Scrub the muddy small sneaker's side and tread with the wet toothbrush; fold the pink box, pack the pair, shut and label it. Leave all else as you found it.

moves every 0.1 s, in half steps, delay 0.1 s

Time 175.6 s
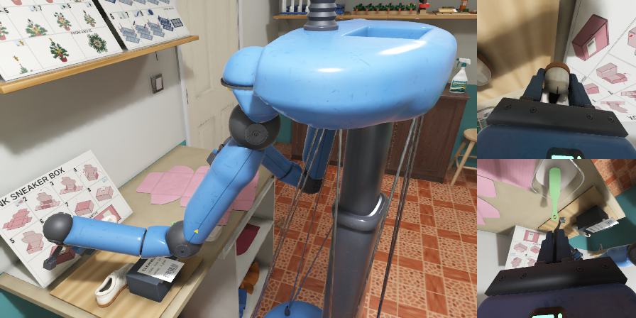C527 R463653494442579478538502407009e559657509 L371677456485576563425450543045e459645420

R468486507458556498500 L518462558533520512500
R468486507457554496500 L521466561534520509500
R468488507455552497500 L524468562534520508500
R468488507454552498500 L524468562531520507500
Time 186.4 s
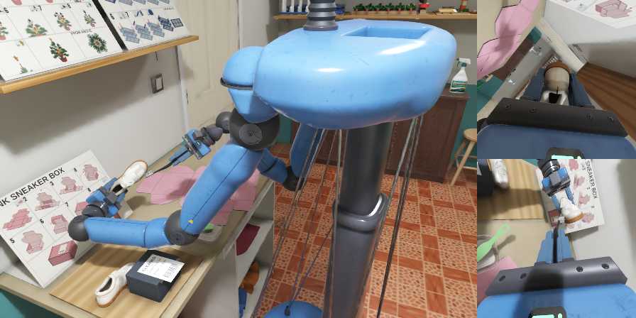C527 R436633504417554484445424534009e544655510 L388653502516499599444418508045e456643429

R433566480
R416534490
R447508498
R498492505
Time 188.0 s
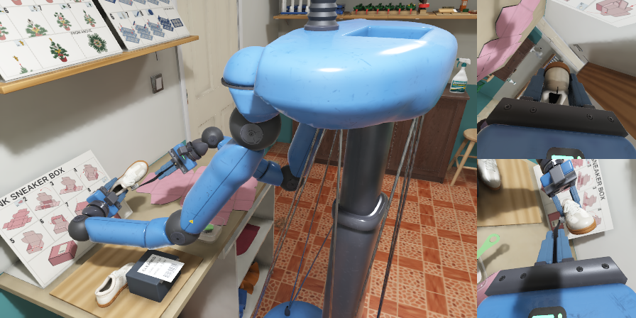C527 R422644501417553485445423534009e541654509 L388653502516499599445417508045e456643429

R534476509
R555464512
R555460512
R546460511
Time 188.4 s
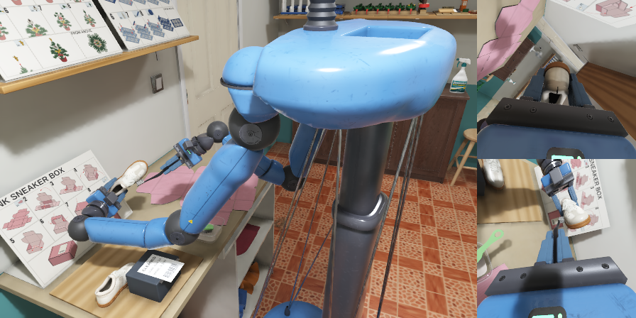C527 R430638503417553485445424533009e542655510 L388652502516499599444417508045e456643429

R534460509
R519470505
R492522492
R465570478
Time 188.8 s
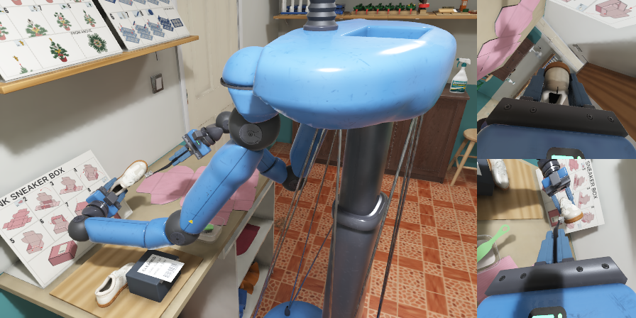C527 R436633504417554484444424534009e544655510 L388653502516499599444418508045e456643429

R432566479
R416534490
R447508498
R499492503
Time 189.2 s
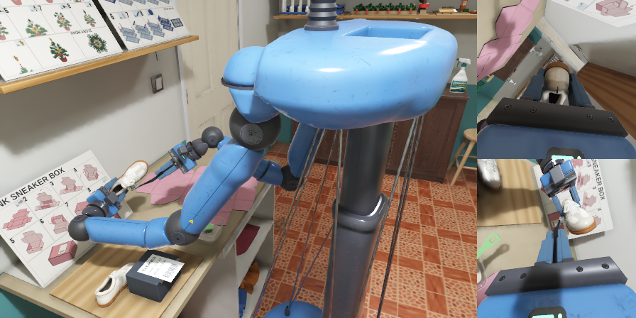C527 R422644501417553485445423534009e541654509 L388653502516499599445417508045e456643429

R536476509
R553466512
R553460512
R546458511
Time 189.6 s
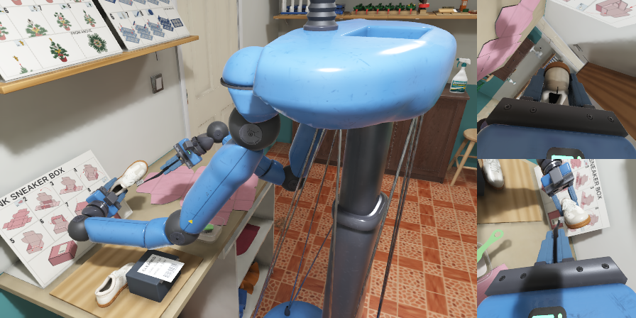C527 R430638503417553485445424533009e542655510 L388652502516499599444417508045e456643429

R534460509
R519472505
R494522490
R465570478
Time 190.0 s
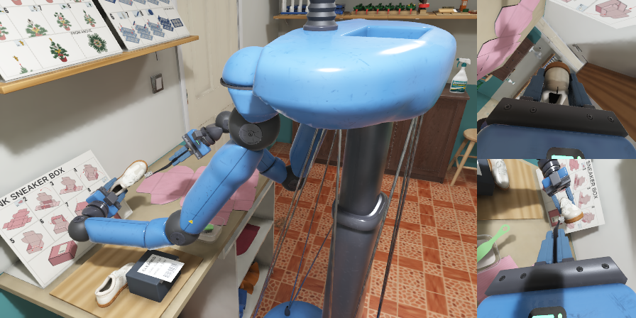C527 R436633504417554484444424533009e543655510 L388653502516498599444418508045e457643429

R433566480
R414536491
R447508498
R499492503
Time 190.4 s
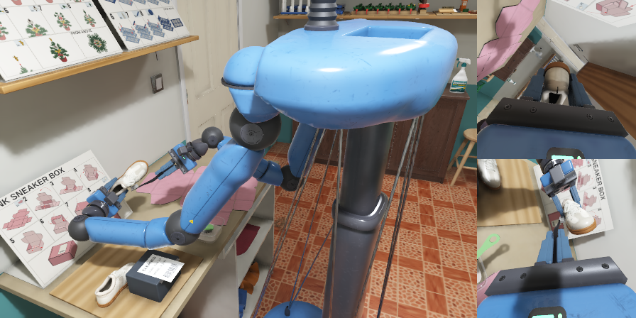C527 R422644501417553485445423534009e541654509 L388653502516499599445417508045e456643429

R536476509
R552464511
R553460512
R547460513
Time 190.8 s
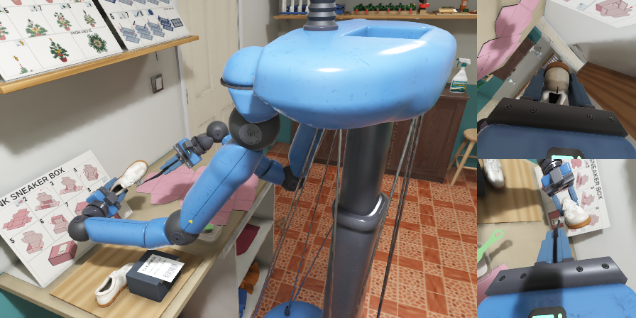C527 R430638503417553485445423534009e542655510 L388652502516499599445417508045e456643429

R534460509
R519470505
R494520490
R474568479
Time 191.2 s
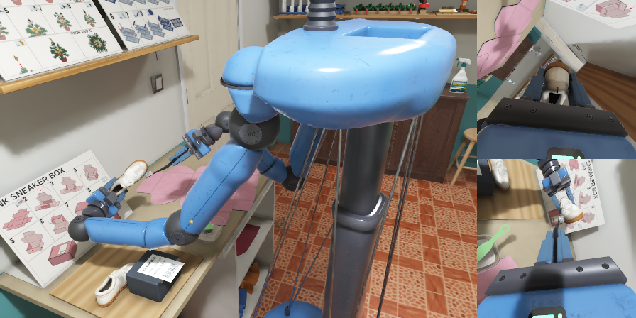C527 R436633504417554484444424533009e543655510 L388653502516498599444418508045e457643429

R480558483
R493522494
R499504498
hold
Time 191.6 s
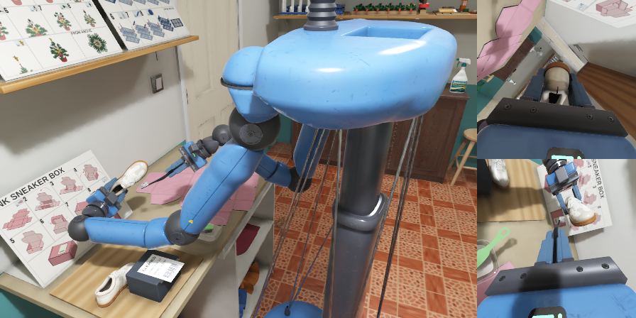C527 R433642501416553485446423534009e548656509 L388653502516499599445417508045e456643429

hold
hold
R454508498
R416514496
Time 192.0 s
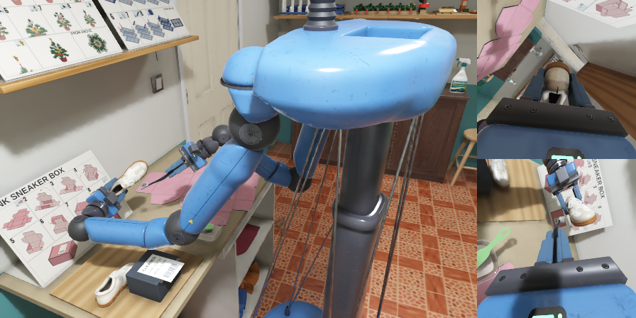C527 R431642501416553485445423534009e548656509 L388653502516499599445417508045e456643429

R447504498
R500490504
R536474509
R555464512
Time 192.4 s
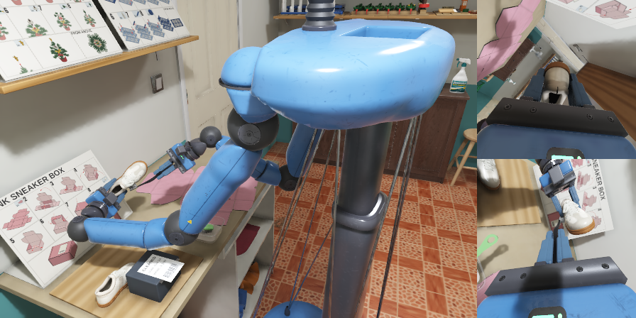C527 R423643501417553485445424534009e540654509 L387653502516499599444417508045e456643429

R555460512
R547458513
R532460510
R519470505
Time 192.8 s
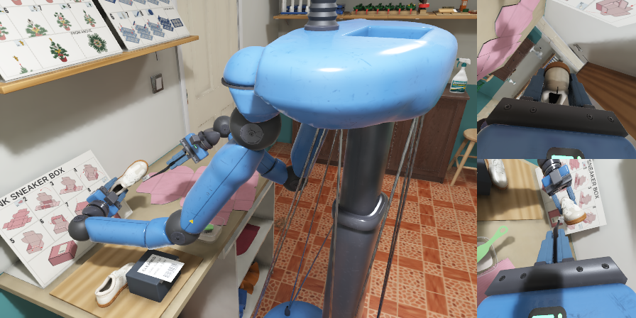C527 R435634504417553485445424534010e544655510 L388652502516499599444417508045e456643429

R494520492
R465568478
R433566480
R416536490
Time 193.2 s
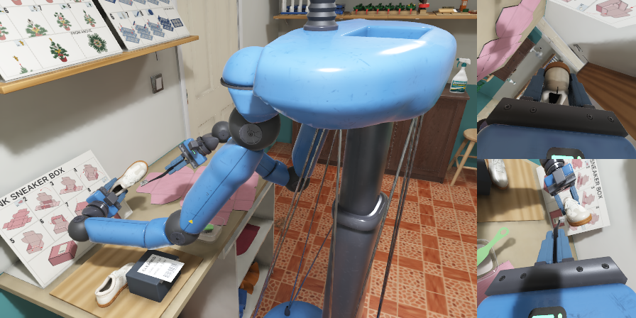C527 R431641501417553485445423534009e546656510 L388653502516499599445417508045e456643429

R449508498
R500490504
R536476509
R552464511
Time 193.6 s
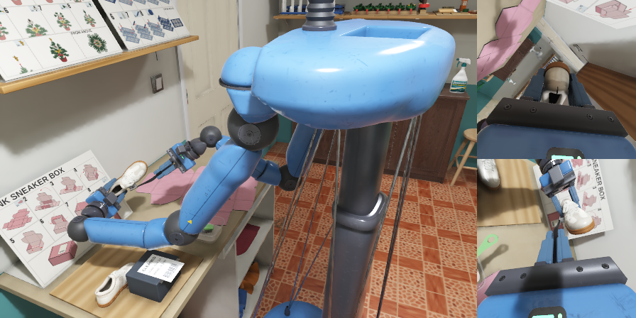C527 R424642502417553485445424534009e540654510 L387653502516499599444417508045e456643429

R555460512
R547458513
R532460510
R519472505
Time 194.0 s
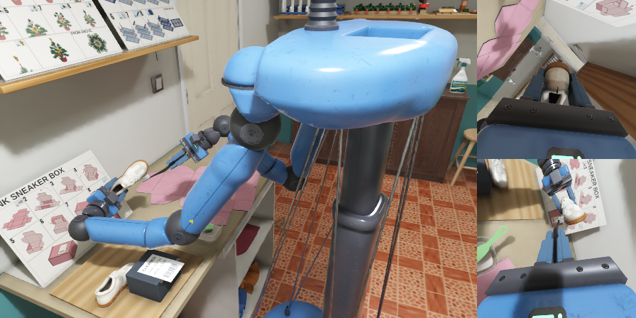C527 R435634504417554484444424533009e544655510 L388652502516499599444417508045e456643429

R494522492
R465570478
R432566479
R416534490
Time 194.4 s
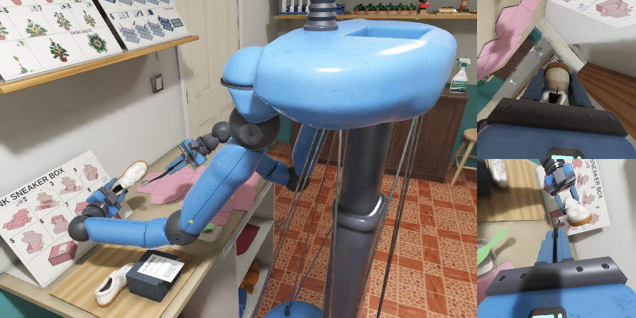C527 R431642501417553485445423534009e546656510 L388653502516499599445417508045e456643429

R447508498
R497492503
R536476509
R554464510
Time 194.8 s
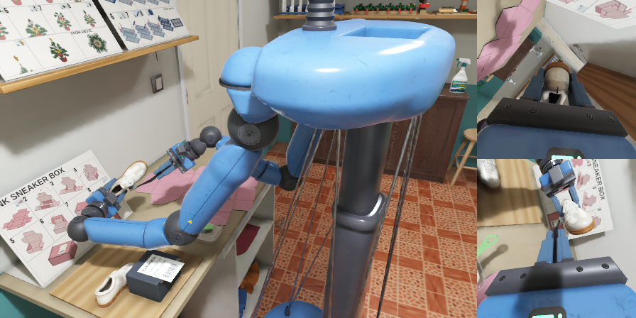C527 R423643502417553485445424534009e540654509 L387653502516499599444417508045e456643429

R555460512
R547458513
R532460510
R523466508
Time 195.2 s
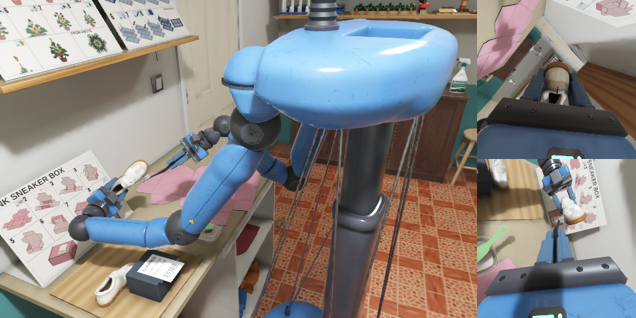C527 R435634504417553484445424533010e544655510 L388652502516498599444417508045e456643429

R525494498
R529520488
R521520489
hold
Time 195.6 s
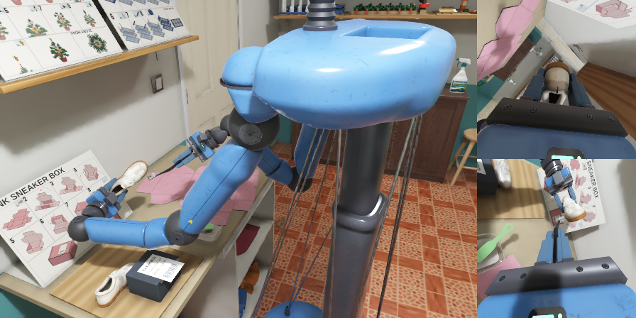C527 R441635503416553485445423534009e549656510 L388653502516499599445417508045e456643429

R500502500
hold
hold
hold
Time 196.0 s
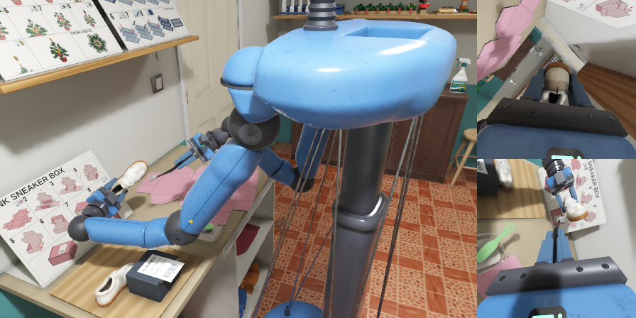C527 R441635503416553485445423534009e550656510 L388653502516499599445417508045e456643429

R509520501519494503500
R512546502537488506500
R492566506552486506500
R468576511563484506500
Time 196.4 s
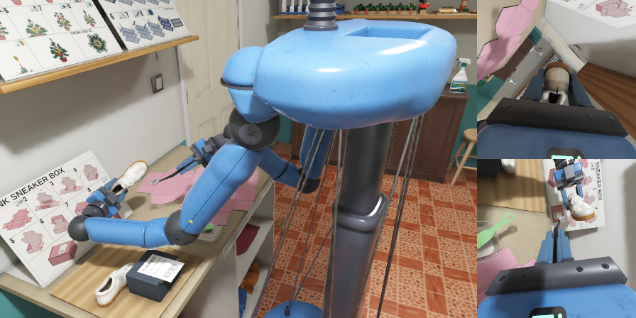C527 R442642503416553490446417515009e555657509 L388653502516499599445417508045e456643429

R456580514569480504500
R454576515568480502500
R462558514555484503500
R475540508539488501500
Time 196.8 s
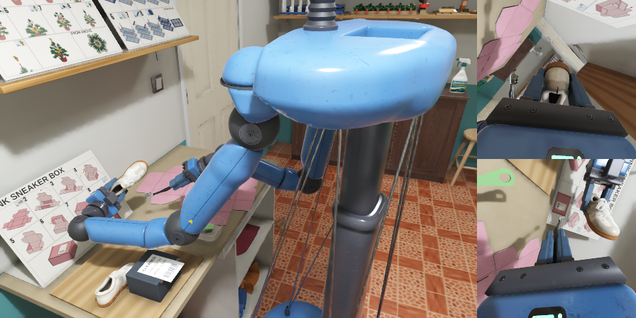C527 R432659506415552505450421465009e557657509 L388653502516499599445417508045e456643429

R488520503520492500500
hold
R501500502500500500500
hold
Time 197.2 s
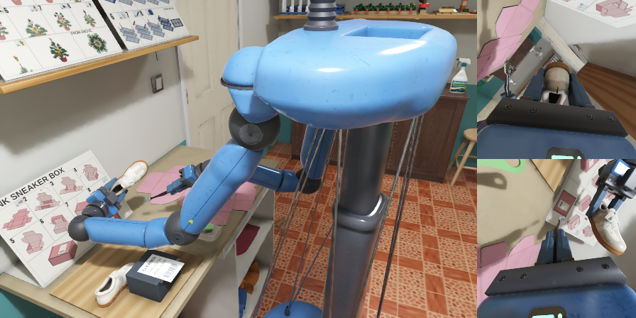C527 R430663507414551507452426453009e556657508 L388653502516499599445417508045e456643429

R502500499502500499500
R512512497513490490500
R523524497527478482500
R532516493537468480500
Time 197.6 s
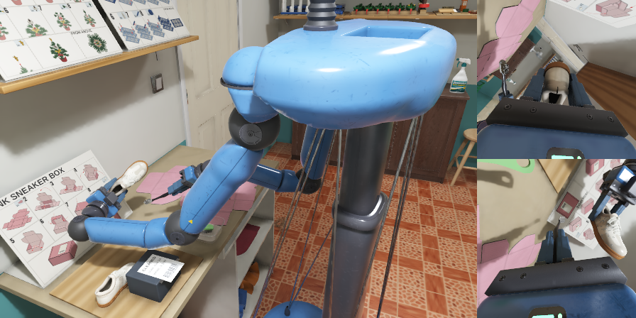C527 R432665507417555507451433445009e556657508 L388653502516499599445417508045e456643429

R541500489544460481500
R544484486547454482500
R544472486547450487500 L504498498
R544466486546446490500 L516496497503506501500
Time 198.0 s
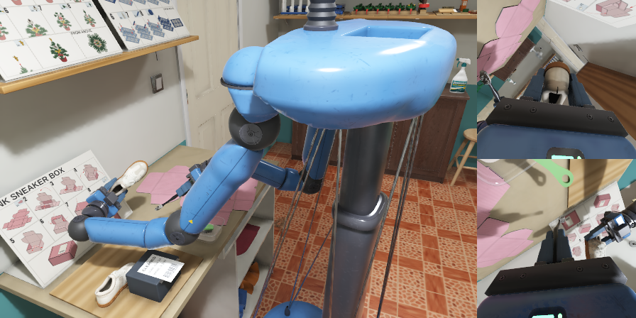C527 R440664504424564501467463413009e558657509 L388653502516499599445417508045e456643429

R546464485544446492500 L528494495503514503500
R545466483544444492500 L532494493504516505500
R547470482544442492500 L528494495504514505500
R549476482543442493500 L516496497
